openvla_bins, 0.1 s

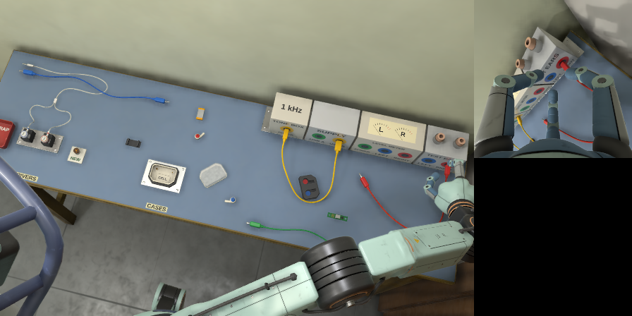R 513 38 1279, 16 -50 85, -7 85 51, 40, tips 0 -25 146, 27 16 146, -24 14 146. Base. Camera 1323, 1 -33 -94

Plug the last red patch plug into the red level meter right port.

112 132 125 125 124 120 71 128 128 128 128 128 128 128 128 128 128 128 128
